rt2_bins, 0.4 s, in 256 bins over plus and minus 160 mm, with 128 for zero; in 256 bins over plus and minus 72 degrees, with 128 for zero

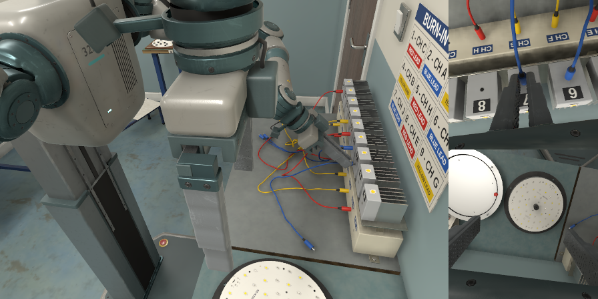R 463 -331 474, 0 0 -100, 0 100 0, 128. L 673 123 160, 72 -1 -69, 2 100 1, 11. Base. Camera 521 -538 720, -22 75 -62, 97 21 -9

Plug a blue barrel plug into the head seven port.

0 128 128 128 128 128 128 0 137 128 129 128 128 128 255 128 128 128
